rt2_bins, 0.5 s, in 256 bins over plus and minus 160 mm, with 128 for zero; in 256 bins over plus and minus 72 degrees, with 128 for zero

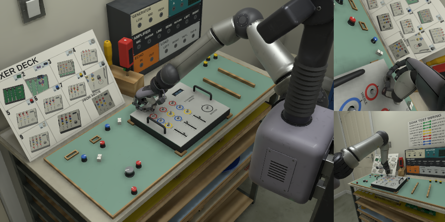R 589 -144 49, 0 0 -100, 99 17 0, 6, tips 9 26 91, 16 51 93, 6 38 53, -8 36 47. Base. Camera -80 752 970, 42 -65 -64, -84 -54 0

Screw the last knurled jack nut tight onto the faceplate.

0 128 128 142 128 128 128 255 122 112 139 125 144 141 128 128 128 128 128 128 128 128 128
